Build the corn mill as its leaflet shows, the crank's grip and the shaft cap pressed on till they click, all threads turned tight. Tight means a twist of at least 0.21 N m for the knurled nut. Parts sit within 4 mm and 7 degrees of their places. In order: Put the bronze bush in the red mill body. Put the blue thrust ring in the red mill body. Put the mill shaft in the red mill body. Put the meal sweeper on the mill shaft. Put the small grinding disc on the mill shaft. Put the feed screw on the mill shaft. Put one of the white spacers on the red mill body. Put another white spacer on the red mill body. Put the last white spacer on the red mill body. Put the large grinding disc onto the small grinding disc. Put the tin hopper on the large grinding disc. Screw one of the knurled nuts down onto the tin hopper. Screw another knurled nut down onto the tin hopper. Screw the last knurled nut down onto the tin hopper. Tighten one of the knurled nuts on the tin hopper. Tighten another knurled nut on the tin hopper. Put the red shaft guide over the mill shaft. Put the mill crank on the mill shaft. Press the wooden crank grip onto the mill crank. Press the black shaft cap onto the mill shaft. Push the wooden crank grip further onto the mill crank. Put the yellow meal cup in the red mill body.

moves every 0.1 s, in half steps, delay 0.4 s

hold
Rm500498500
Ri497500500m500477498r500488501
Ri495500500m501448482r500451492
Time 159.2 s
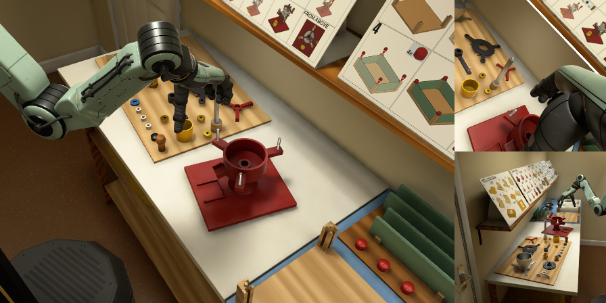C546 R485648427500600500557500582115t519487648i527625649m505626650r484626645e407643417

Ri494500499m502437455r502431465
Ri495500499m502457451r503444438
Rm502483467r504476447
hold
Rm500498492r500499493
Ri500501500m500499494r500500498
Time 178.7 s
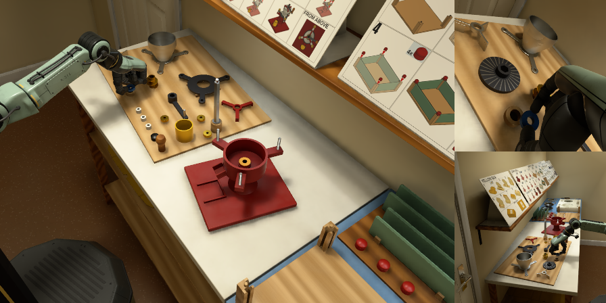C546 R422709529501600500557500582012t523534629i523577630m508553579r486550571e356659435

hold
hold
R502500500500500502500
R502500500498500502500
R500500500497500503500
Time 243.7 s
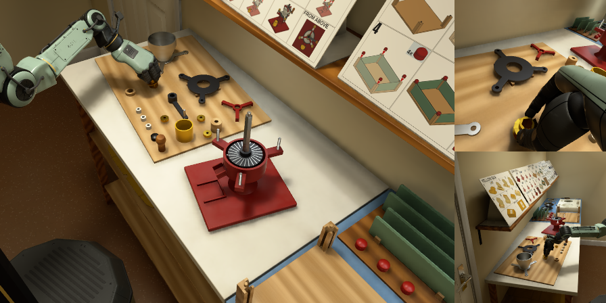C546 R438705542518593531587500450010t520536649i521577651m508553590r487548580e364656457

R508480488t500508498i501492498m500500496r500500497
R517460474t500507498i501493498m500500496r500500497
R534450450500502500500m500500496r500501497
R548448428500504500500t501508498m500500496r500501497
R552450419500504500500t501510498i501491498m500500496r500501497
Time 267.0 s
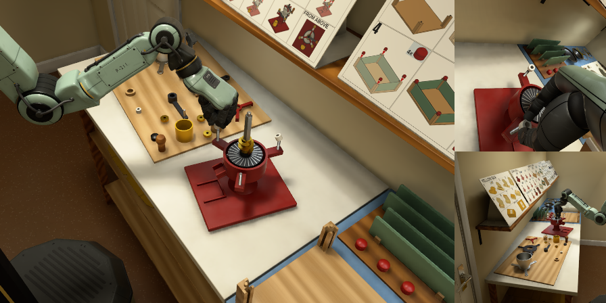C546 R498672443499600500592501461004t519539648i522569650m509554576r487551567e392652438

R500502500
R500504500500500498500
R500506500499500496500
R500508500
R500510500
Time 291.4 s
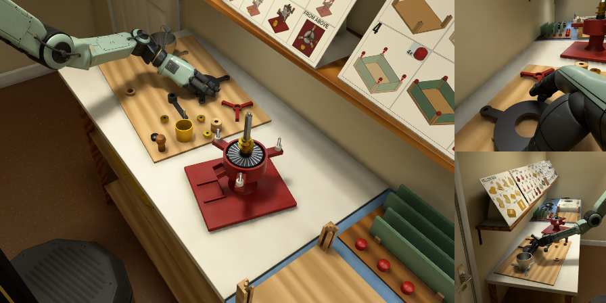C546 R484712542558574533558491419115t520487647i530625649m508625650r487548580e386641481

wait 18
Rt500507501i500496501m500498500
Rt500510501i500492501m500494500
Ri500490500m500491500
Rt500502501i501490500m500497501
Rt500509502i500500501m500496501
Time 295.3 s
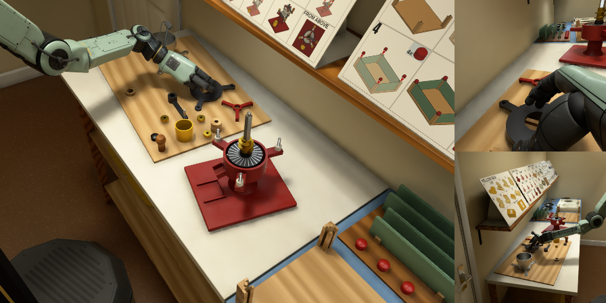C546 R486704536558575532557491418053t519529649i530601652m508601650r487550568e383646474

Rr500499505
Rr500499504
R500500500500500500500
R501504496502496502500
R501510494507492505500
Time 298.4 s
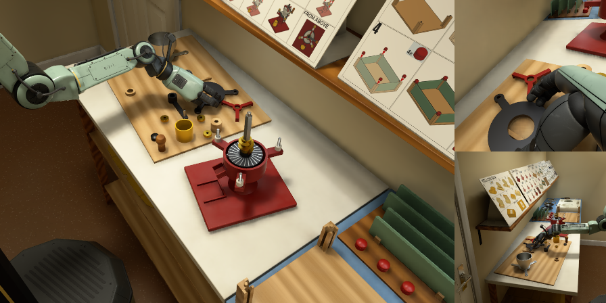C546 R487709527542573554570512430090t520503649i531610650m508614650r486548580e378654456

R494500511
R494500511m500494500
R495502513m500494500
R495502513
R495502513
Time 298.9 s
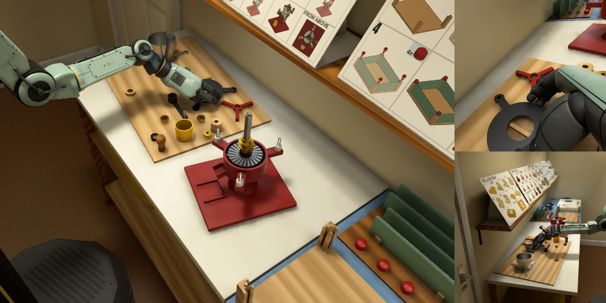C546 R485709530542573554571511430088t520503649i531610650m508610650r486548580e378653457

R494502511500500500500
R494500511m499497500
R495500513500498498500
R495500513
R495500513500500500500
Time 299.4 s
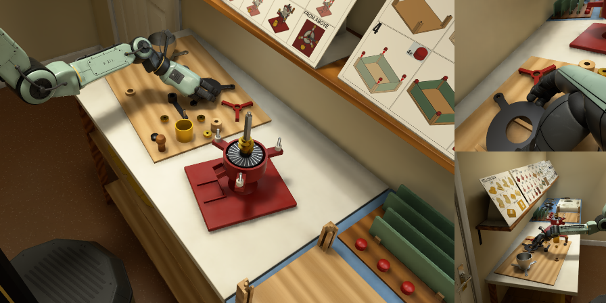C546 R484709532542573553571510430087t520503649i531610650m508609650r486548580e378653459

R494500511m500497500
hold
R498502502
Rm501498500
hold
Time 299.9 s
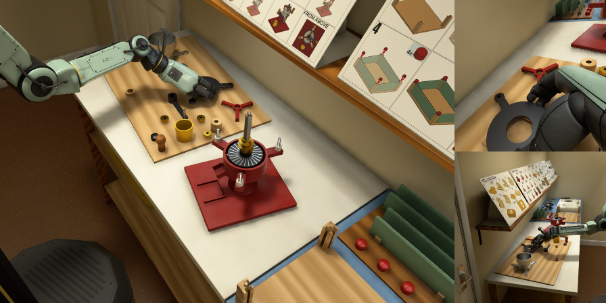C546 R483709535543573553571509430088t520503649i531610650m507609650r486548580e378652461

R500496502t500498499i500502500m501500500
R501480504498496498500t500495500i500505500m501504501
R501466506495492497500t500492500i500508500m500509501
R504466507492486493500t500490500i500509500m500513500
R508474510489480488500t500490499i500507500m500512499
R509484512489476486500m500507499
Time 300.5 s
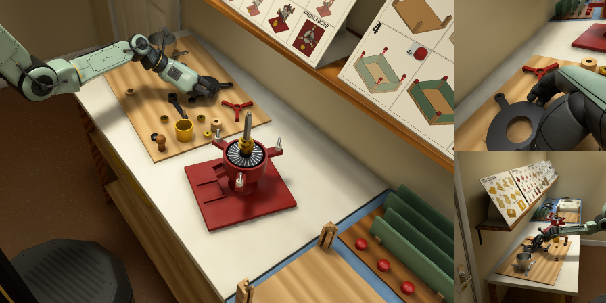C546 R483707536542573553572509431092t520500648i531612650m509611650r486548580e378652461

R507492513491476486500i500504499
R506500509494482489500
R503504505494488493500
R501502504497494497500i500501500
hold
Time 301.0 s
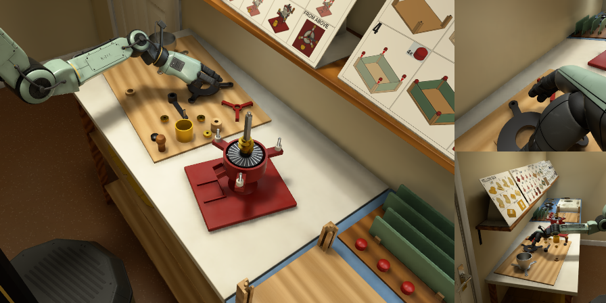C546 R484701539540574554584494447115t520487648i531624649m509625650r486548580e377653459

hold
R500522500
R500542500
R500546500
R500538500
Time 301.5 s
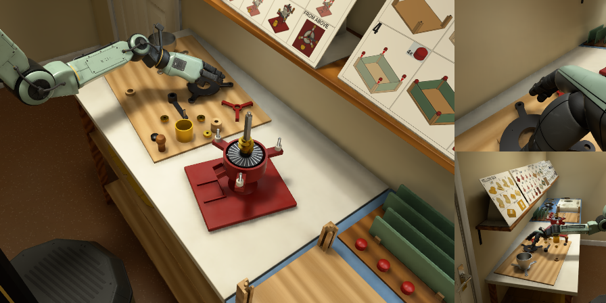C546 R485702540539574554586491450115t520487648i531626649m509625650r486548580e377653458

R498522500
hold
hold
hold
Rt500501500i500495501m500498500
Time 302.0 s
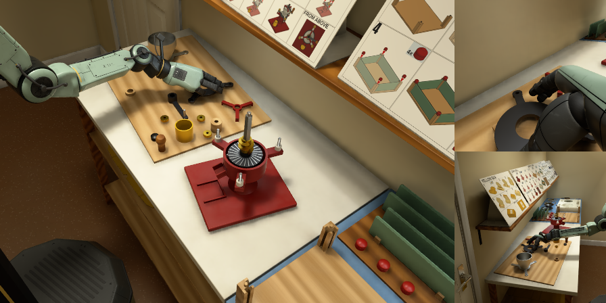C546 R485712540539574554586491450115t520487648i531626649m509625650r486548580e378652460

Rt500505501i500492501m500494500
Rt500508501i500490500m500491500
Rt500509501i500491500m500490500
R500500500t500504500i500496500m499500500
Rt500502500m500499500
Rt500515503i500495501m500492501r500500498
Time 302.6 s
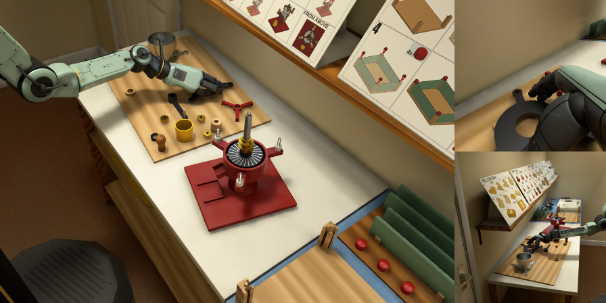C546 R485711540539574554586491450110t520491648i531618650m509622650r486548580e378652460

Rt501529503i499488501m500484501r500500496
Rt501539501i499483500m499479500
Ri499488500r500500496
Rt500536499m500475499r500500497
Rt500536499i499496500m501474499r500500497
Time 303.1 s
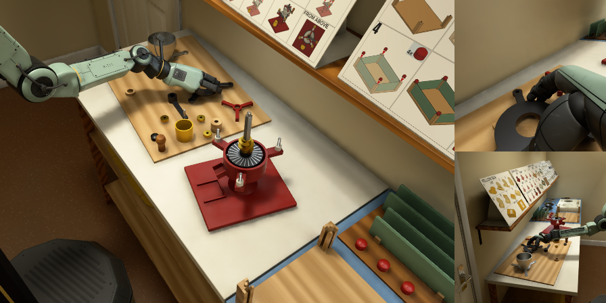C546 R484711540539574554586491451097t520497649i530604651m508621650r486548577e378652460

Rr500501497
R503498495
R505480487500498502500r500501497
R508458472
R515438448500496500500t498534498i500494499m501472499r500501497
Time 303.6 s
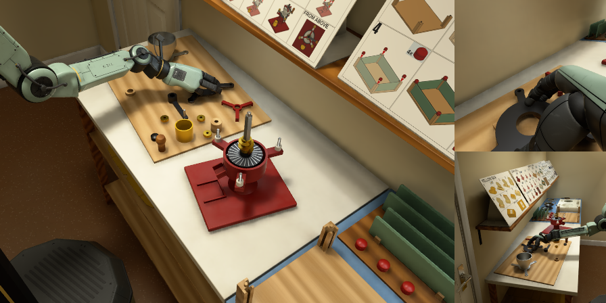C546 R484711540539574554586490451093t520498649i531598651m507622650r486549572e378652460

R521434426t500485498i501514499m500504500r500499510
R524434419502494500500t500472500
R519448437
R508476472500498498500i500504500
hold
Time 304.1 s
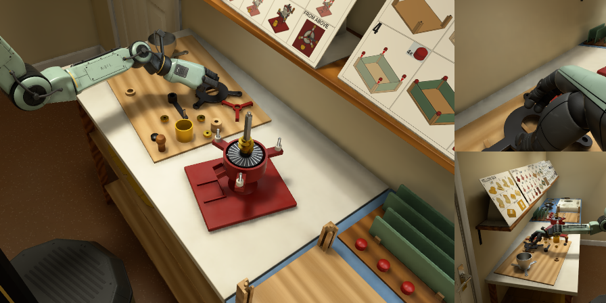C546 R488698527537574556588491453067t519516649i530602650m508604650r487548575e374655452

hold
R500504502503506503500
R500510502504512507500
R503514503506518507500
R504516507506520509500
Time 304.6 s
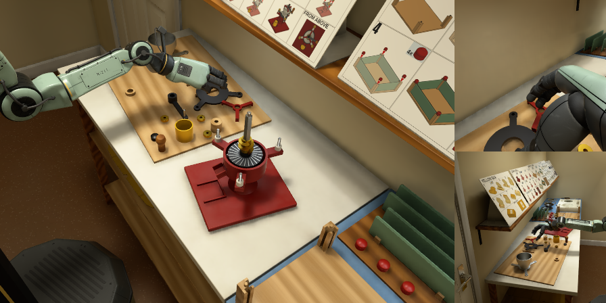C546 R490693521536574556589491454089t520502649i531610650m508610650r486549579e372657447

R502514508506518509500
R501514506506518509500
R501514506506518509500
R502514508508518507500
R503516505508520507500
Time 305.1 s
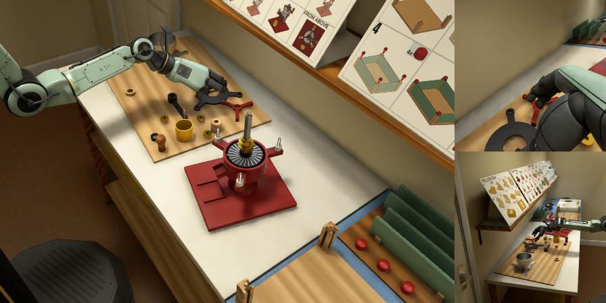C546 R490696522540574555581500441089t520502649i531610650m508610650r486549579e375655451

R503516505506520507500
R502518508508516507500
R501522506508514507500
R501520504505512505500
R501520504503508503500
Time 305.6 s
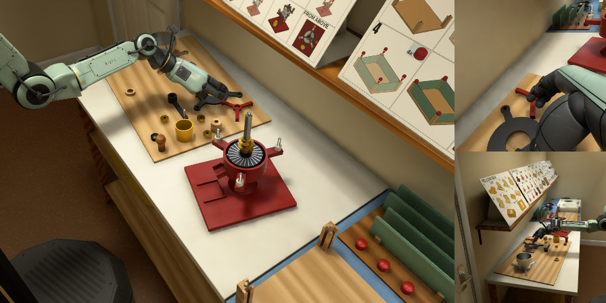C546 R491701524544573552568510428089t520502649i531610650m508610650r486549579e379653456

R498526502500504502500
R498524502
R498514500
R500504500
hold
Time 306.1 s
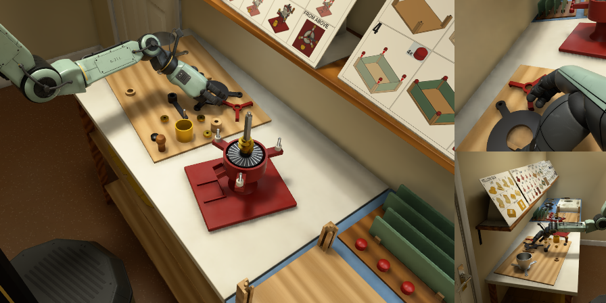C546 R491707525547572551561516422089t520502649i531610650m508610650r486549579e382651460

hold
R498500502
R497500507
R496500511
R496500511
R496500511500500498500
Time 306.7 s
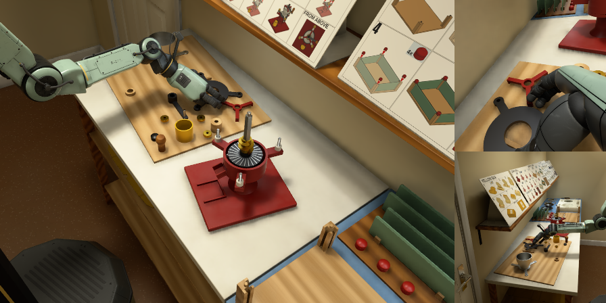C546 R491709526547573551561516422089t520502649i531610650m508610650r486549579e382651460

R496500511
R496500511498500500500
R497502513498500500500m500496501
R497502515
R496500517m500493501
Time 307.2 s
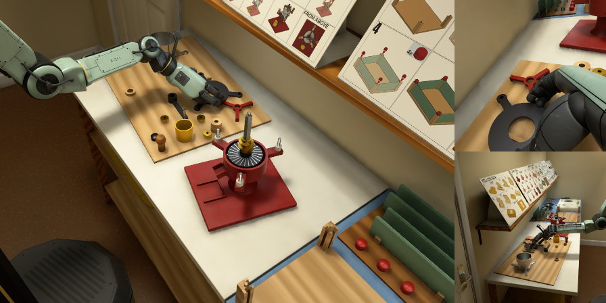C546 R490709528547572550560515422090t520502649i531609650m508613649r486549579e382651462

R496500517500500500500m500492501
R497502515m500491500
R497502515500498500500m500492500
R495502515m500492500
R495502515m500492500
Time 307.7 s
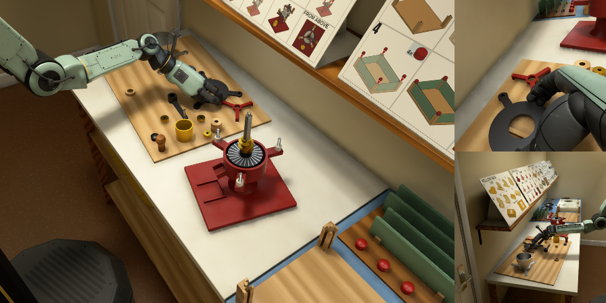C546 R489709531548573548560513421090t520502649i531609650m508613650r486549579e383650464

R495502515500500500500t499501500
R495502515
R495502515500498500500m499493500
R497502513
R497500513500500498500m499496500
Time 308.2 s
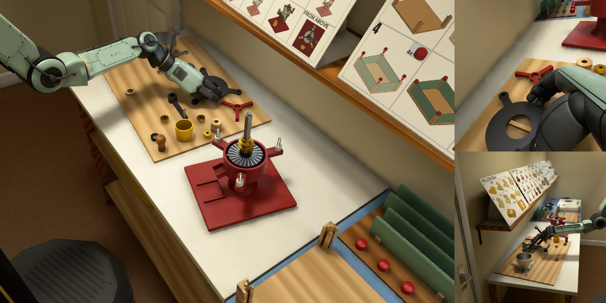C546 R488709534548573548560512421089t520502649i531609650m509610650r486549579e383649466

R495500513
R495500513m500498500
R497500513
R497500513m500499500
R496500511498500500500
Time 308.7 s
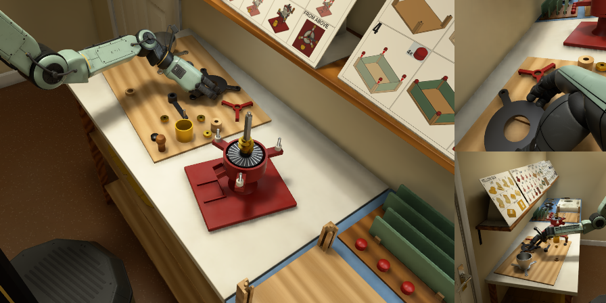C546 R487709537549573548560511421087t519502649i531609650m508607650r486549579e384648468

R499500506
R501500504m501499500
hold
hold
R500482502500496498500t500497500i500504500m500503500
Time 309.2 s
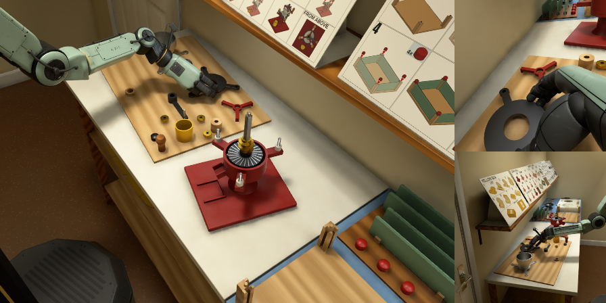C546 R487709539549573547560510421087t519503649i531609650m507608650r486549579e384647471

R503466505497494497500t500493500i500507500m500507500
R508466509492488493500t500490500i500509500m500511500
R513474512489482488500t500490499i500509500m500512500
R515484513489480486500t500492499i500505500m500510500
R515494513489482486500i500504499m500505500
R512500510492486490500i500503499
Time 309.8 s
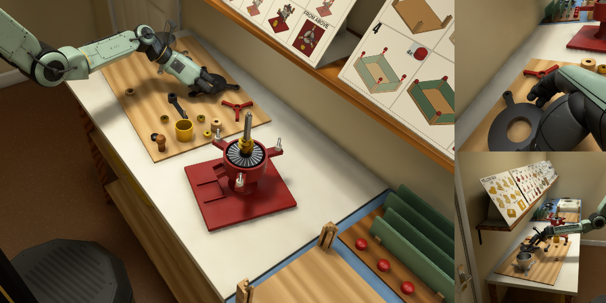C546 R487703541549574547565506424103t519495649i531617650m508616650r486549579e384647470

R508502507494490493500
R503502503497494497500
hold
hold
hold
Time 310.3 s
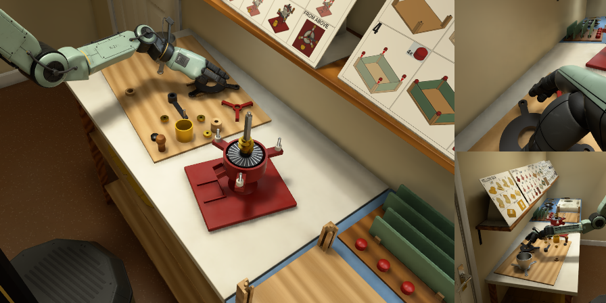C546 R491702544549573548575493434115t519487648i531625649m508626650r486549579e384647469

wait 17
R500520498
R498542498
R500546498
R500538500
R498524500
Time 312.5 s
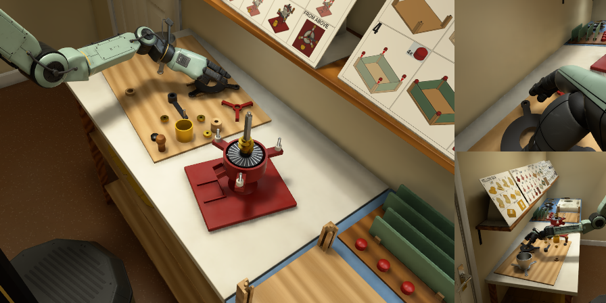C546 R491702544549573548576492436115t519487647i531626649m508626650r486549579e384647469

hold
R500500500502500500500
hold
hold
hold
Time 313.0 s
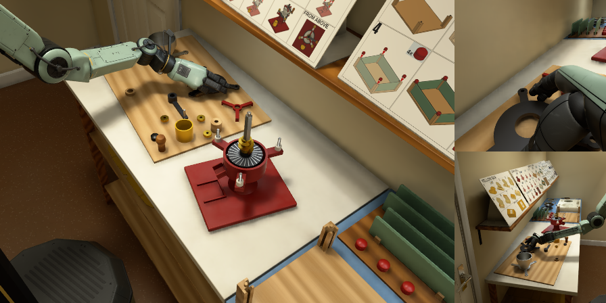C546 R491712544549573548576491436115t519487647i531626649m508626650r486549580e386646471

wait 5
Rr500499501
hold
hold
hold
Rr501501500
hold
R500502500r500501499
hold
hold
hold
hold
Rr500499500
Rt500505501i500497501m500499500
Rt500508501i500493501m500496500
Rt500510501i500490501m500493500
Rt500506500i500490500m500490500
Rt500500501i500497500m500490500
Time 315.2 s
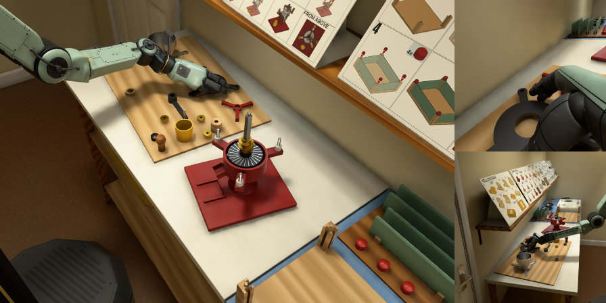C546 R491712544549572548576492436115t519489648i531625649m508625650r487548580e386646471

Ri500497500m500501500
Rt500506501i500500499m500499500
Rt501521501i500493500m500493500r500501498
Rt501534501i499487501m500485500r500500496
Rt501539499i499485501m500481499
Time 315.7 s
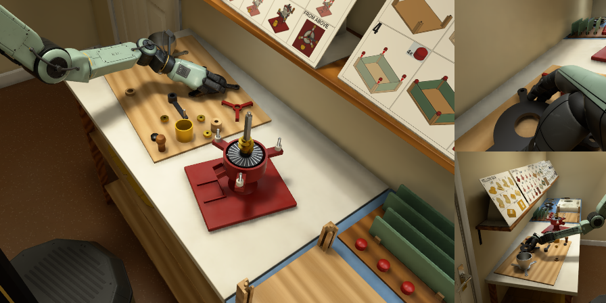C546 R491712544549572548576492436104t519492649i531613650m508618650r487548579e386646471

Rt500536500m500478500r500500496
Rt501536499i499492500m500475499r500500497
Ri499494500r500500497
Rm501474499r500501497
hold
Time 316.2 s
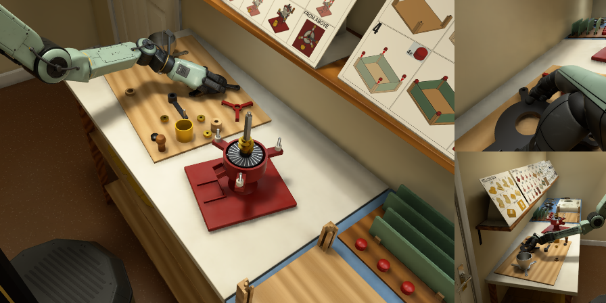C546 R490711544549572548576491436092t520500649i531601651m507620650r487549575e386646471

Rt500536498i498496500r500501497
R502500500
R502498500r500501497
R502496498
R502492498
R502490500t501534499m501473499r500501499
R500488500
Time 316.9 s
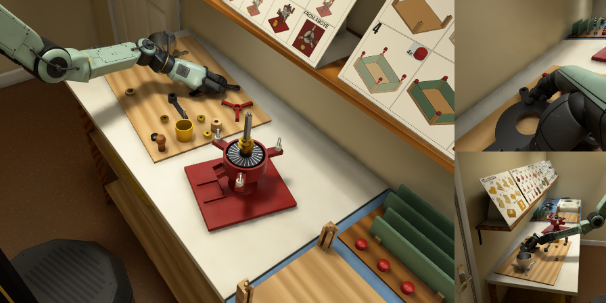C546 R490711544549572549576491436091t519500649i531600651m507621650r487550569e386646471

hold
R500492500
hold
Ri500499500m502471498
hold
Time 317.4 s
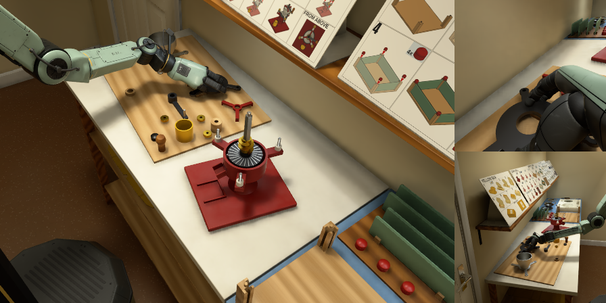C546 R491710544549572549576492436089t519501649i530598651m507622650r486551568e385646471

R498492500
R498488498
R498482498
R498480498
R498480498
R498482498
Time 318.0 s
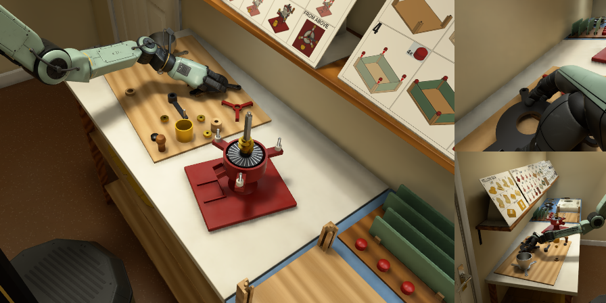C546 R491710544549572549576492436089t519501649i530598651m507621650r486551567e385646471

R500482498t500534498i499499500
R500484500
hold
hold
R498494498
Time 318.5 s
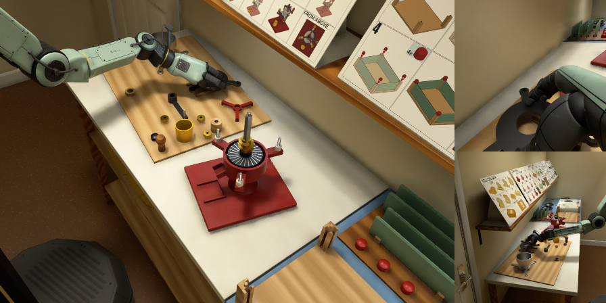C546 R491705544549572549576492436089t519501649i530598651m507621650r486551567e384647469

hold
Rt501533499
R500488492
R504480481500498500500
R507468464500494500500
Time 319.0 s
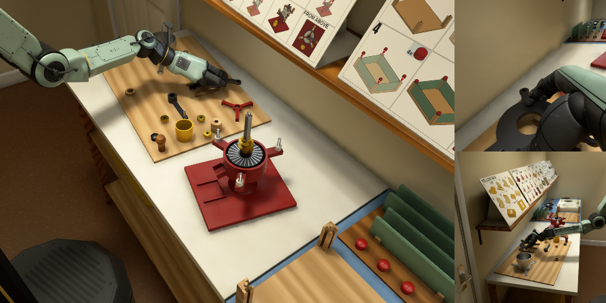C546 R491704544549572549576492436089t518501649i530598651m507622650r486551567e384648469

R508458449500492498500
R512446434500492498500
R515438425500490500500
R515436419502488500500
R517436417502488498500
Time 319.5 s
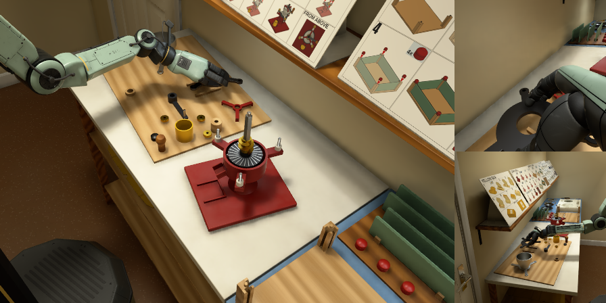C546 R492698537547572550578492438089t518501649i530598651m507621650r486551567e381651462

R517436417502490498500
R517434417502490498500
R517434417500488498500
R517436417500488498500
R517436417500490498500
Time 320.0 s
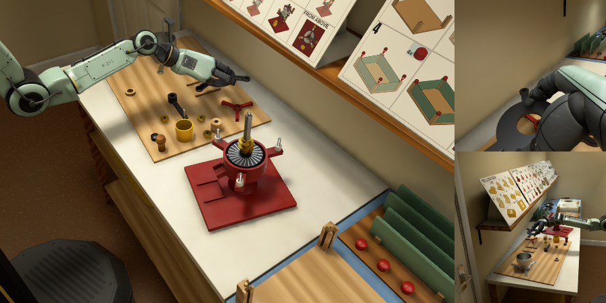C546 R497682515541572556585492447089t518501649i530598651m507621650r486551567e375656447

R517436417500490498500
R519436416500488498500
R518438414502488498500
R518440414502488500500
R518444412500488500500
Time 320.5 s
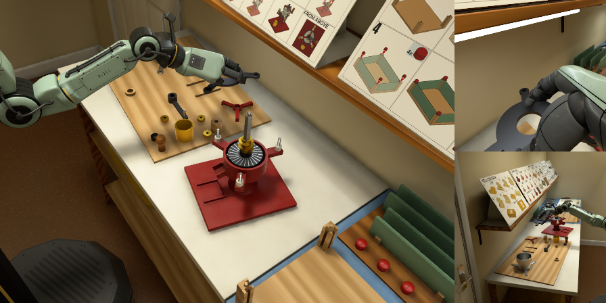C546 R501665492535572560590492457089t518501649i530598651m507621650r486551567e375657440

R518446410500488498500
R517450408500488498500
R519454406500488500500
R520462404500488500500
R522472401500488500500
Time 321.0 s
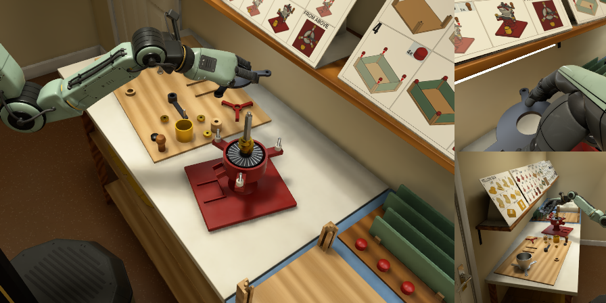C546 R507648465527571565595491470089t518501649i530598651m507621650r486551567e384655434

R520480402500486500500
R518492410500488500500
R516506423500492498500
R511516445500494498500
R505518466500496500500
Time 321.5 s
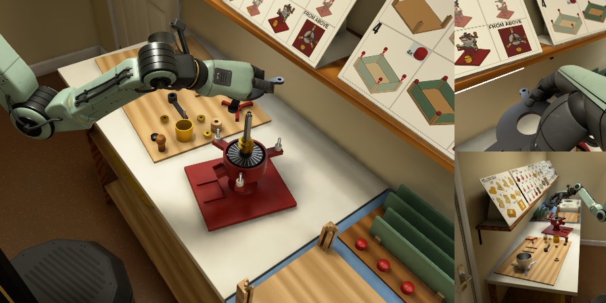C546 R512641438519571568598491482089t518501649i530598651m507622650r486551567e397649422

R501512485
hold
hold
hold
hold
